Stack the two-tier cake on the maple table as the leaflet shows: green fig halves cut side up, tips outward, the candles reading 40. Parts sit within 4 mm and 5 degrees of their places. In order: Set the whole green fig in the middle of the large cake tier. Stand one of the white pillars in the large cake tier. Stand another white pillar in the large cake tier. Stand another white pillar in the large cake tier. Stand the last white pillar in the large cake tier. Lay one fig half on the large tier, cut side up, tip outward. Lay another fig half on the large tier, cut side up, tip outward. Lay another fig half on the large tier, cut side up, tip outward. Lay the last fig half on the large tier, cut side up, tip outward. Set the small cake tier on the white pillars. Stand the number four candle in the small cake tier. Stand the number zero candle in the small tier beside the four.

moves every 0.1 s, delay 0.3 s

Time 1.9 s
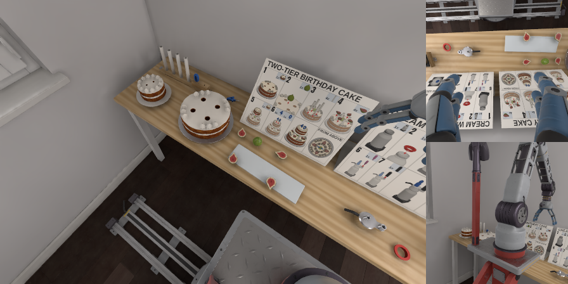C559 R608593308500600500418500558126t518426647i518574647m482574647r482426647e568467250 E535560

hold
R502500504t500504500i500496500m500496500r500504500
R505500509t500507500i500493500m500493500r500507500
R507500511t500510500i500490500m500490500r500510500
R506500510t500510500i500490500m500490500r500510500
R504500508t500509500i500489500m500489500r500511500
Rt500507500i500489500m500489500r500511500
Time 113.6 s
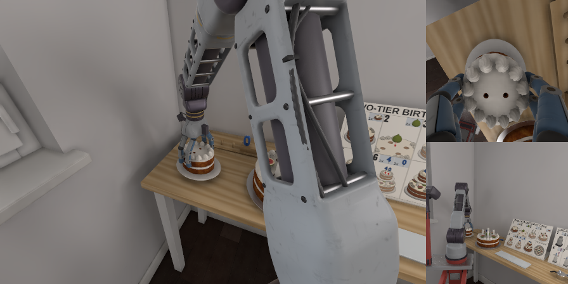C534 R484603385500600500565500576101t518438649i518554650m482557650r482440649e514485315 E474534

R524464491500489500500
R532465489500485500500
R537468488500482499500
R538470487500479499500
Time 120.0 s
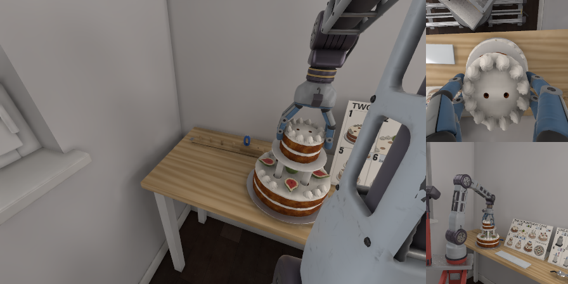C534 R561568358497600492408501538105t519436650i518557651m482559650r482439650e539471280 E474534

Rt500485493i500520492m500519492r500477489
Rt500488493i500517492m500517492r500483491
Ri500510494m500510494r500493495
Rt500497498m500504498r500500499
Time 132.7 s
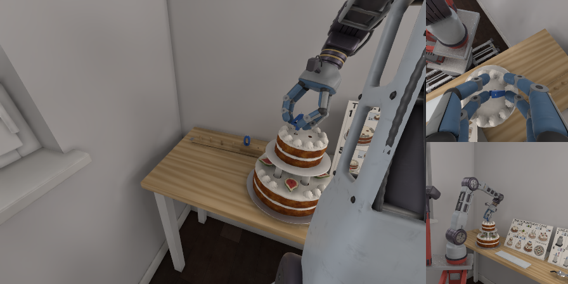C534 R555557360466590471430497572023t519481646i518519647m482521647r482479647e545474293 E474534

R500506499502480499500m500489496
R500505500500489500500m500488496r500512496
hold
Rr500513496
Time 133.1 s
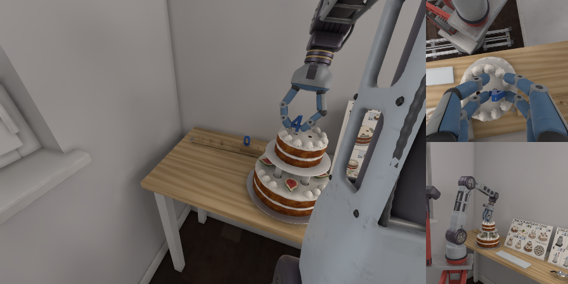C534 R556559359483594470410497543023t519481646i518519647m482521647r482479647e542473291 E474534

Rm500487496
hold
Rr500514496
Rm500486496
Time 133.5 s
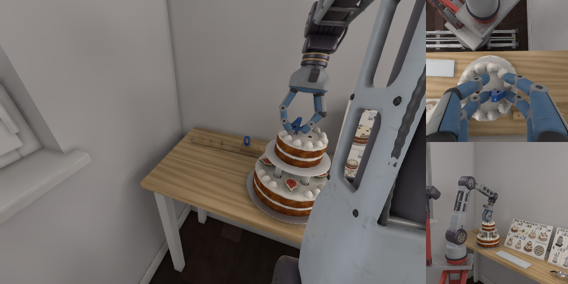C534 R555560358485594469407498537023t519481646i518519647m482521647r482479647e542473291 E474534

Rr500515496
Rt500497501i500503500m500489496r500511496
Rt500493500i500506499m500494496r500507496
Rt500491501i500509500m500497497r500504497
Rt500493500i500507500m500499497r500503497
Rm500500498r500501498
Rm500500499r500500499
Rm500501500r500499500
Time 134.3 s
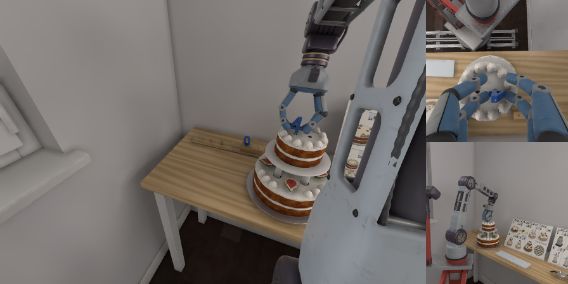C534 R555560358485594469407498537036t519474647i518526647m482522645r482478646e542473291 E474534

Rm500502501r500498500
Rm500503501r500497501
Rm500504502r500496501
Rm500504502r500496502
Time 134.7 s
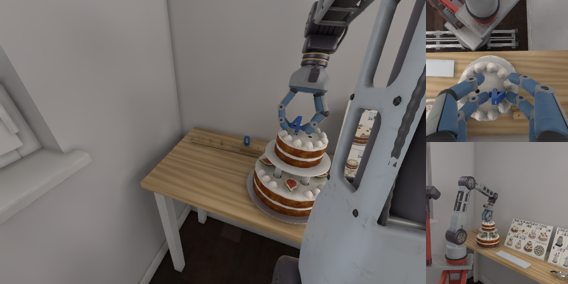C534 R555560358485594469407498537041t519471647i518528647m482523645r482477645e542473291 E474534

Rm500503501r500497501
Rr500498501
R500493500
R500482500
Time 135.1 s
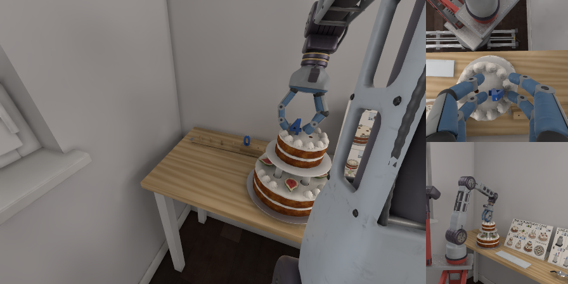C534 R555560358485594469407497537041t519471647i518528647m482528647r482473646e542473291 E474534

R501475500
R500474500
R500480500
R500490500
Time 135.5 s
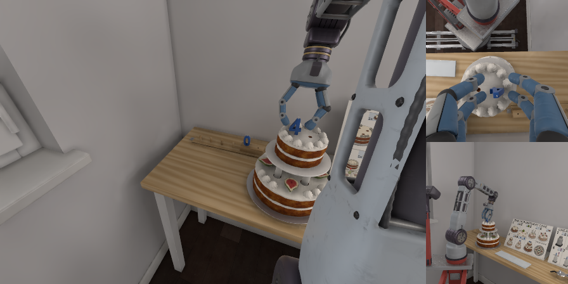C534 R556554358485594469407497537041t519471647i518528647m482528647r482472647e541473290 E474534

hold
R500500500
hold
hold
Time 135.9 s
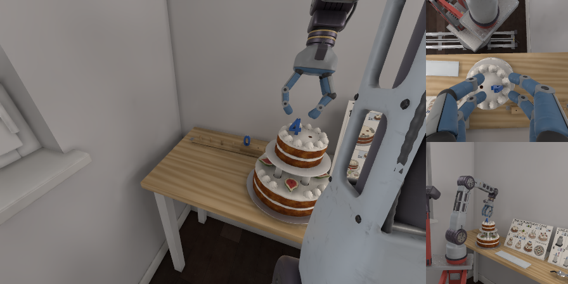C534 R556549358485594469407497537041t519471647i518528647m482528647r482472647e541473289 E474534

R497497510500505497500t500504500i500496500m500497500r500504500
R493495521501511495500t500505500i500495500m500495500r500505500
R490500532502520492500t500505500i500495500r500505500
R488508538502528490500t500505500i500495500m500495500r500505500
R488519540503533489500t500501500i500499500m500499500r500501500
R488527539504535489500t500505498i500493498m500494498r500507498
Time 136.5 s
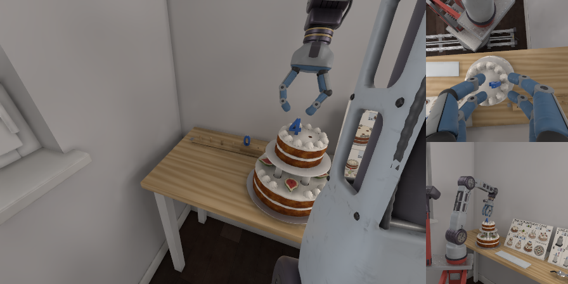C534 R554547364487595471412502547034t519475647i518525647m482525647r482475647e541474293 E474534

R488533537505535489500t500502500i500498500m500499500r500502500
R488537536505535490500t500502500i500498500m500498500r500502500
R489541535505536491500t500503500i500495499m500495499r500504499
R490545536506536492500t500500501i500501500m500500501r500499500
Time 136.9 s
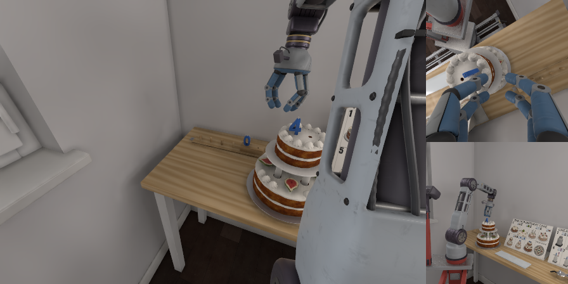C534 R549556381491598480444511582025t519479646i518520646m482521646r482480646e540477303 E474534

R489548537507535494500t500499500i500501500m500500501
R489549536507533495500m500502501r500498501
R489548534506529496500t500499500
R490543531505523497500
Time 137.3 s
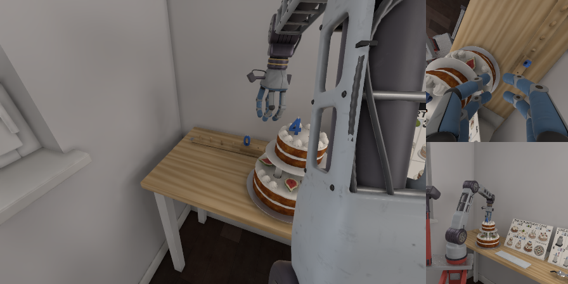C534 R545573396496599490493509599021t519481647i518518646m482519646r482482646e539483315 E474534

R493533524504516498500
R495523517503509499500
R498511508502504499500
hold
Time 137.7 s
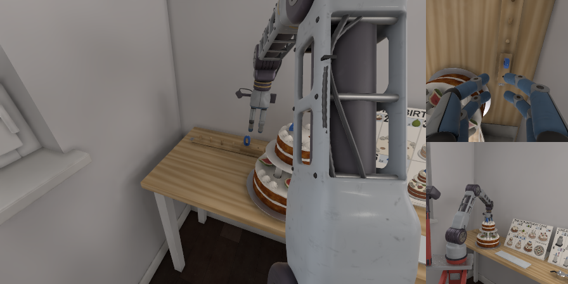C534 R540592410500600498531502595024t519480647i518520646m482520647r482480647e537491327 E474534

hold
hold
hold
R501508500500502501500
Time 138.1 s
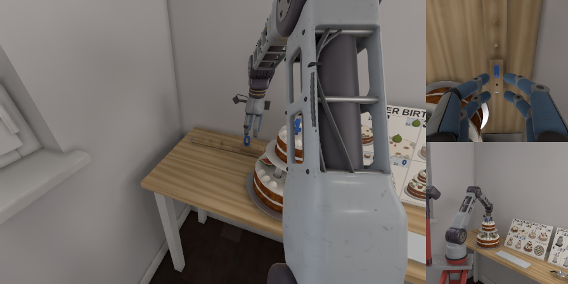C534 R539596413501600500537500593024t519480647i518520646m482520647r482480647e537492329 E474534

R501515499500503501500
R501518499
R500514500t500502500i500499500m500498500r500502500
R500509500t500505500i500496500m500495500r500505500
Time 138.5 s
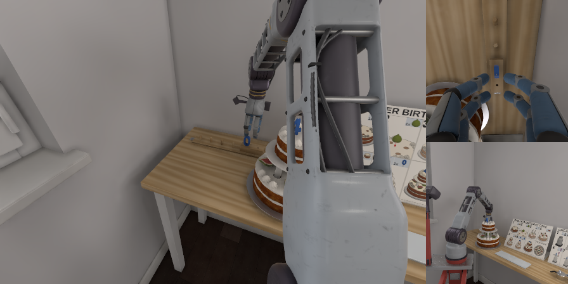C534 R540599413500600500539500592024t519480647i518520646m482520647r482480647e537493330 E474534

R500503500t500505500
Rt500505500i500496500m500495500r500505500
Rt500505500i500496500m500495500r500505500
Rt500505500i500496500m500495500r500505500
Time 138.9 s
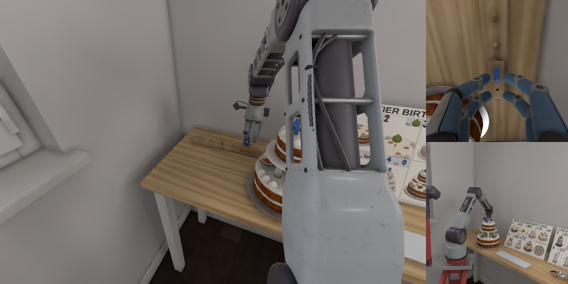C534 R540603413500600500539500592018t519484647i518517646m482517647r482484647e537494332 E474534

Rt500505500i500496500m500495500r500505500
Rt500505500i500496500m500495500r500505500
Rt500501500i500501500m500495500r500505500
Rm500495500r500505500
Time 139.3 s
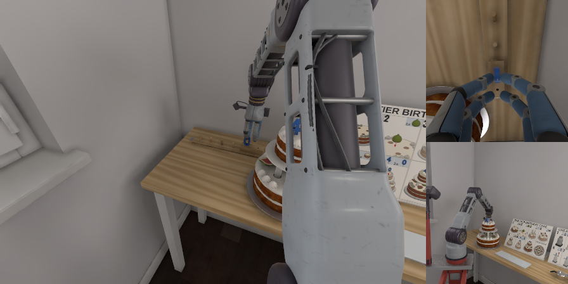C534 R540603413500600500539500592008t519489647i518513646m482511647r482489647e537494332 E474534

Rt500503499i500496499m500497499r500503499
Rt500507497i500490496m500493496r500507496
Rt500510496i500486495m500489494r500510494
R500498500m500490495
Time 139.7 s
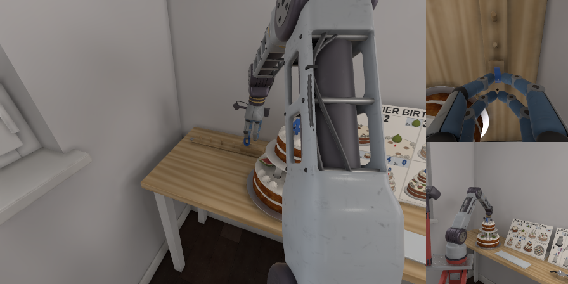C534 R540603413500600500539500592008t519490647i518514647m482507647r482493647e537494332 E474534

R500489500
R501477500
R503465498
R508458493
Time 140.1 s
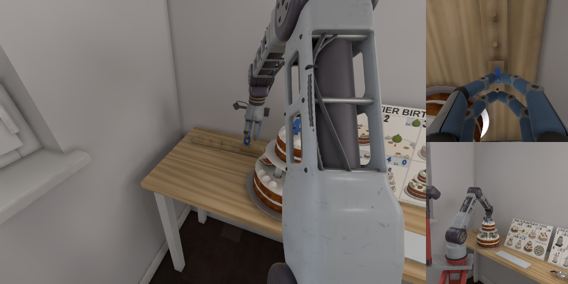C534 R540602413500600500539500592005t519491647i518513646m482506646r482494645e537493331 E474534

R517451485
R526449477
R531449470
R532451466
